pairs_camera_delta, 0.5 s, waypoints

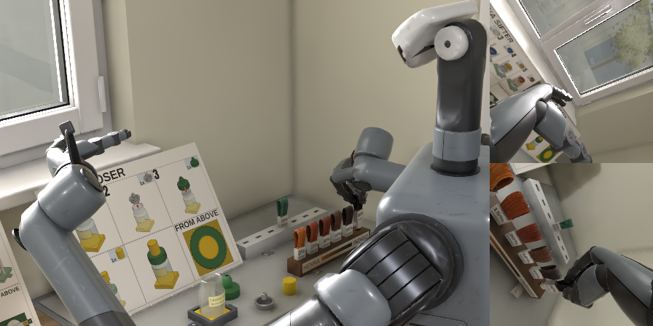R 262 82 1925, 38 64 66, -75 -20 63, 8, tips 16 32 123, 24 56 125, 6 58 124, -14 43 56. L -247 -38 1345, 44 -42 79, 84 -10 -53, 96, tips 17 13 122, 29 -106 124, 6 -107 125, -18 -107 121. Camera 839, -3 -94 -33

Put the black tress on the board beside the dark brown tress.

R: position x=-1 y=+6 z=+8 grip=-8 thumb thumb_x=+3 thumb_y=+19 thumb_z=-6 index index_x=-1 index_y=-11 index_z=-4 middle middle_x=+0 middle_y=-8 middle_z=-4 ring ring_x=+0 ring_y=+0 ring_z=+0 | L: position x=+0 y=+0 z=+0
